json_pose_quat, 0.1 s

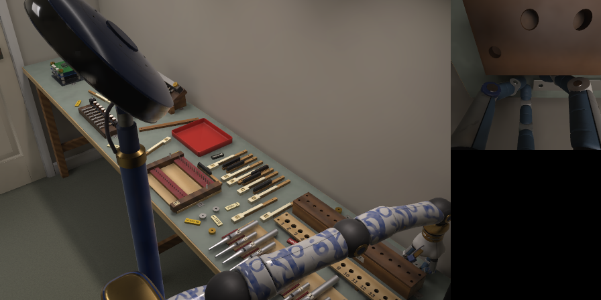R 727 -118 24, 7 0 -100, 48 88 4, 17, tips 0 -8 147, 28 16 147, -8 4 147. Base. Camera -332 -549 1153, 48 67 -57, 81 -59 -2
{"arm": {"position": [0.727, -0.118, 0.024], "rotation": [0.035, 0.247, 0.968, 0.010], "gripper": 0.017, "thumb": [0.000, -0.008, 0.147], "index": [0.028, 0.016, 0.147], "middle": [-0.008, 0.004, 0.147]}, "base": [0.000, 0.000, 0.000]}

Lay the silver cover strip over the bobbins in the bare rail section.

{"arm": {"position": [0.727, -0.118, 0.021], "gripper": 0.016, "thumb": [0.000, -0.008, 0.146], "index": [0.027, 0.016, 0.147], "middle": [-0.007, 0.004, 0.147]}}
